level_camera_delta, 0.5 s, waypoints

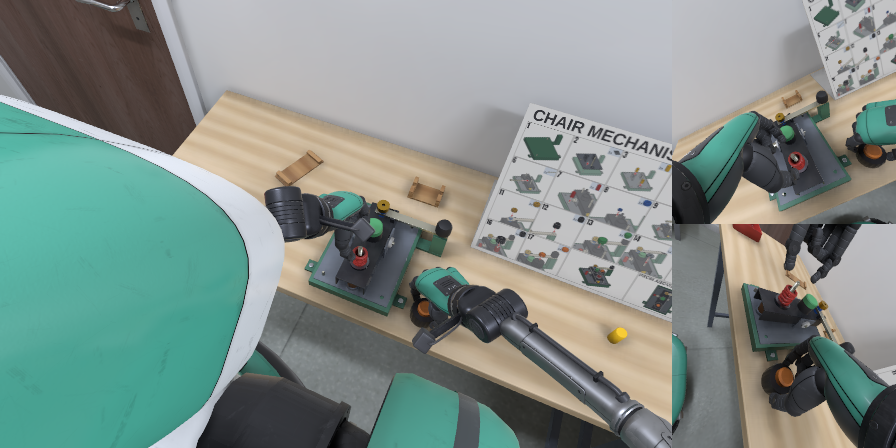R 154 808 332, 0 100 0, -43 -1 90, 28, tips 14 16 124, 15 74 126, 6 45 63, -10 43 56, -22 42 51. L 31 707 419, 24 96 -11, -41 0 -91, 29, tips 15 -17 124, 15 -77 125, 6 -44 75, -10 -40 66, -21 -39 60. Base. Camera 1664, -1 84 54, 100 1 0

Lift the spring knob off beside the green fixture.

R500511500500500500485t503518497i503480496r500500500l500500500 L500500500500500500501t500500500i500500500m500500500r500499499l500500499 B500500500
